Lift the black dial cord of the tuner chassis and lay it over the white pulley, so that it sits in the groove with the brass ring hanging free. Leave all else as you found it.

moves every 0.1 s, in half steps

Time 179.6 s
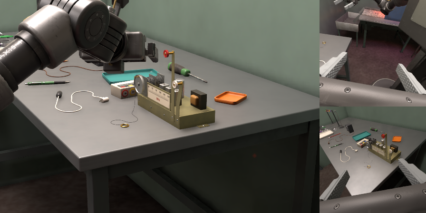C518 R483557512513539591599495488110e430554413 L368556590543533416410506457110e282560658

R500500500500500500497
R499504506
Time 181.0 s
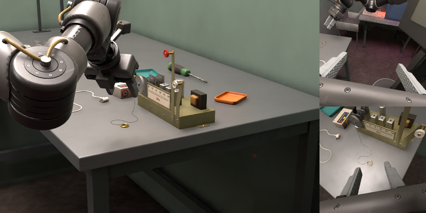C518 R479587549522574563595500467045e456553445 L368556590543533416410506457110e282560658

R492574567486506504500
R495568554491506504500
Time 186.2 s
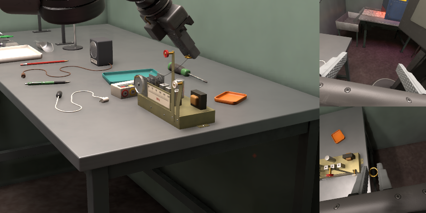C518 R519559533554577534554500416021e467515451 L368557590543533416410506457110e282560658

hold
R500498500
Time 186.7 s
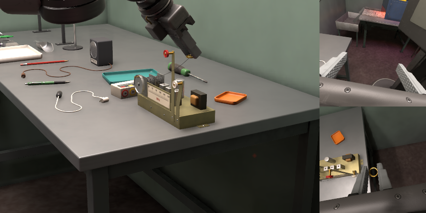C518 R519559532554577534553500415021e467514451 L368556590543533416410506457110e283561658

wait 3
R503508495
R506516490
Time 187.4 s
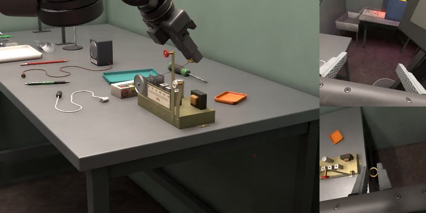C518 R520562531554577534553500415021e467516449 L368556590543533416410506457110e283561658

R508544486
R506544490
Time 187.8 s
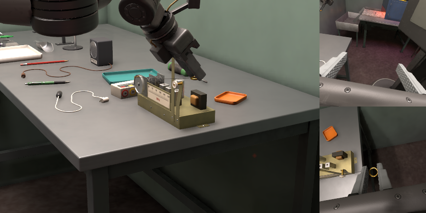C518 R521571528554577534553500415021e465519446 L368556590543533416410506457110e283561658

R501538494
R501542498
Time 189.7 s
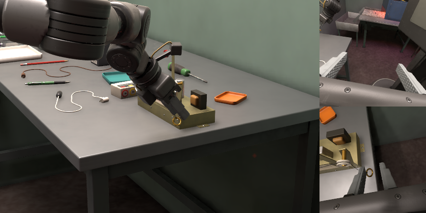C518 R513597543554577534553500415033e468531458 L368556590543533416410506457110e283561658

hold
R496496495
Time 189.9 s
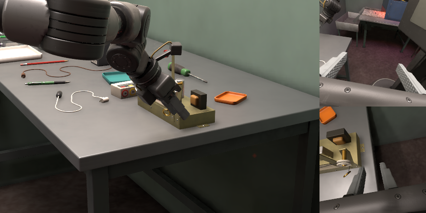C518 R513597543554577534553500415033e468531458 L368556590543533416410506457110e283561658

R490490490
R482480483500500500504
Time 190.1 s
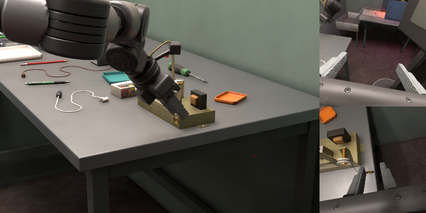C518 R512596542554577534553500415033e468530457 L368556590543533416410506457110e283561658

R473468475
R465458469500500500515
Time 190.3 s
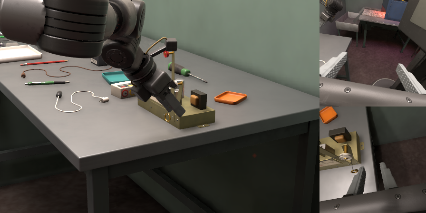C518 R509593540554577534553500415037e467529454 L368556590543533416410506457110e283561658

R465452469
R461442471500500500531
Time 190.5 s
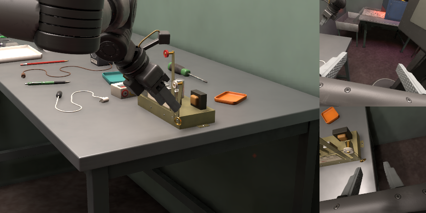C518 R506588536554577534553500415048e466527451 L368556590543533416410506457110e283561658

R457430471
R457426471499500502540
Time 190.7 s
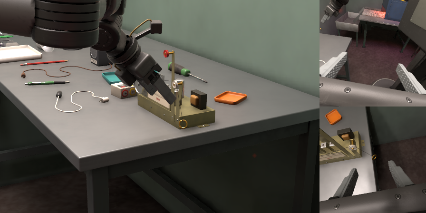C518 R501582534554576535553500415076e466523448 L368556590543533416410506457110e283561658

R457426474499500502526e497452489
R466440479498500499520e499450493
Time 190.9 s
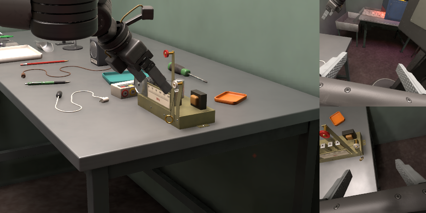C518 R497574531554577535553500416102e466519447 L368556590543533416410506457110e283561658

R477458485e500464496
R487478490e501482498
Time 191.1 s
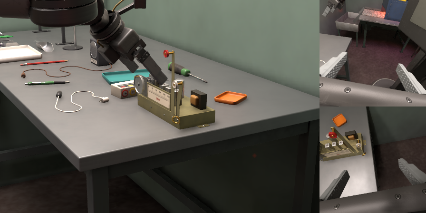C518 R494569529555576534553500416110e465515446 L368556590543533416410506457110e283561658

hold
hold
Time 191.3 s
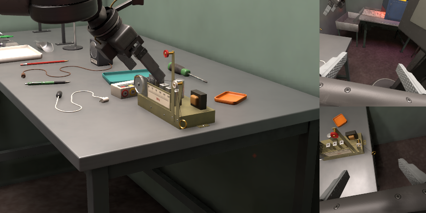C518 R494568528555576534553499415110e465514446 L368556590543533416410506457110e283560658

hold
hold
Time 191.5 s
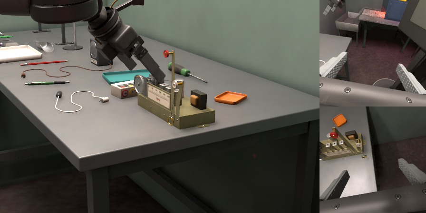C518 R494568528555576534553499415110e465514446 L368556590543533416410506457110e283560658

hold
hold
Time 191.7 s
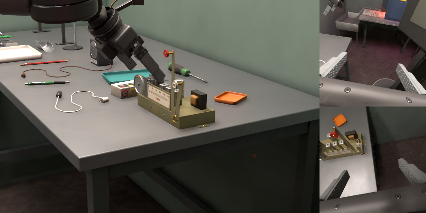C518 R494568529555577534553499415110e465514446 L368556590543533416410506457110e283560658

hold
hold
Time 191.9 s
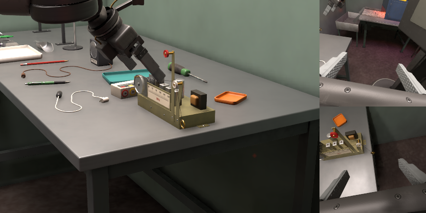C518 R494568529555577534553499415110e465514446 L368556590543533416410506457110e283560658

hold
hold
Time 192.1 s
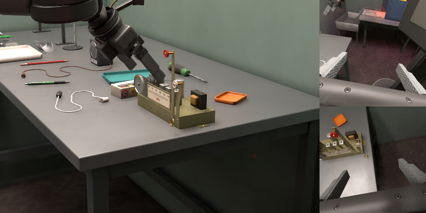C518 R494568529555577534553499415110e465514446 L368556590543533416410506457110e283560658

hold
hold
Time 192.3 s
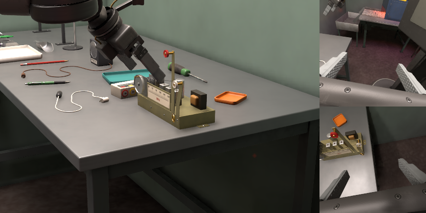C518 R494568529555576534553499415110e465514446 L368556590543533416410506457110e283560658

hold
hold
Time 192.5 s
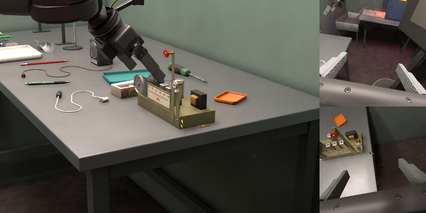C518 R494568529555576534553499415110e465514446 L368556590543533416410506457110e283560658

hold
hold
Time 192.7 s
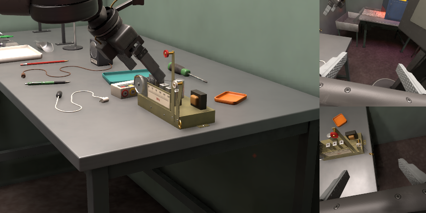C518 R494568529555576534553499415110e465514446 L368556590543533416410506457110e283560658

hold
hold
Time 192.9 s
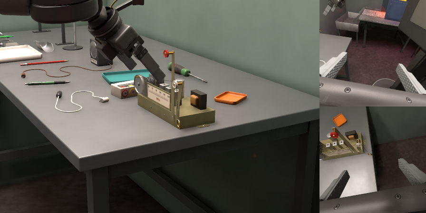C518 R494568529555576534553499415110e465514446 L368556590543533416410506457110e283560658

hold
hold
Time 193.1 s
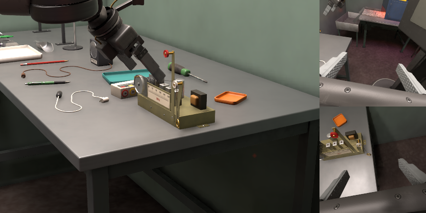C518 R494568529555576534553499415110e465514446 L368556590543533416410506457110e283560658

hold
hold
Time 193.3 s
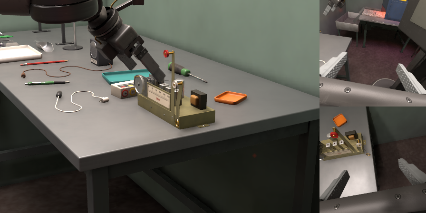C518 R494568529555576534553499415110e465514446 L368556590543533416410506457110e283560658

hold
hold
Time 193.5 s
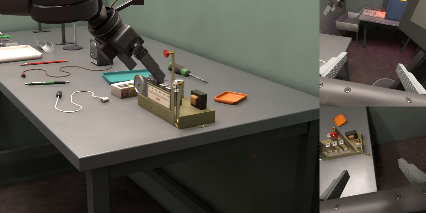C518 R494568529555576534553499415110e465514446 L368556590543533416410506457110e283560658

hold
hold
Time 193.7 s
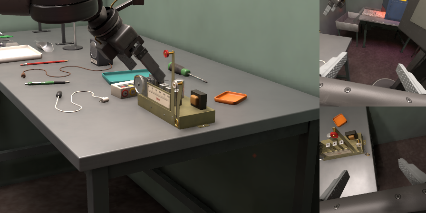C518 R494568529555576534553499415110e465514446 L368556590543533416410506457110e283560658

hold
hold
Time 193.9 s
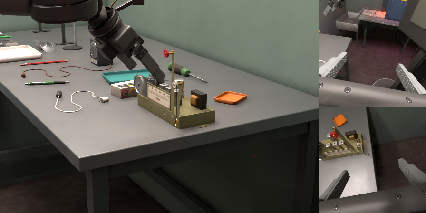C518 R494568529555576534553499415110e465514446 L368556590543533416410506457110e283560658

hold
hold
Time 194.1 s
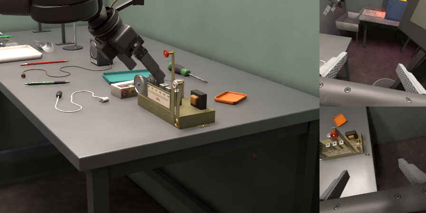C518 R494568529555576534553499415110e465514446 L368556590543533416410506457110e283560658

hold
hold
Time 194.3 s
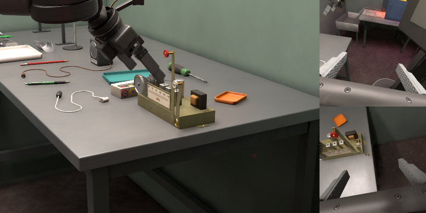C518 R494568529555576534553499415110e465514446 L368556590543533416410506457110e283560658

hold
hold
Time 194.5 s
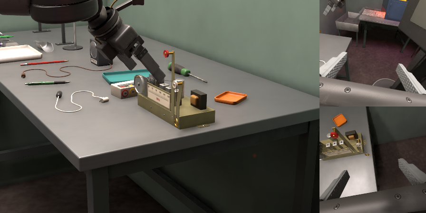C518 R494568529555576534553499415110e465514446 L368556590543533416410506457110e283560658

hold
hold
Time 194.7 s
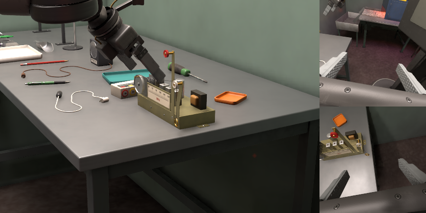C518 R494568529555576534553499415110e465514446 L368556590543533416410506457110e283560658

hold
hold
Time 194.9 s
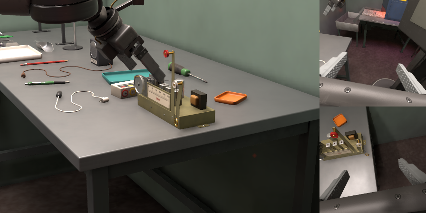C518 R494568529555576534553499415110e465514446 L368556590543533416410506457110e283560658

hold
hold
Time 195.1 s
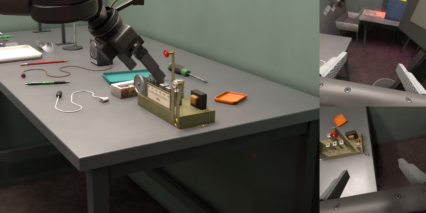C518 R494568529555576534553499415110e465514446 L368556590543533416410506457110e283560658

hold
hold
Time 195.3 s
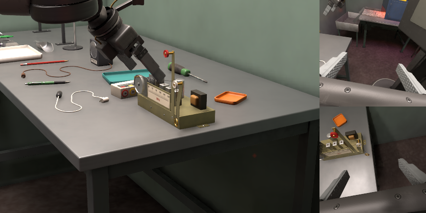C518 R494568529555576534553499415110e465514446 L368556590543533416410506457110e283560658

done
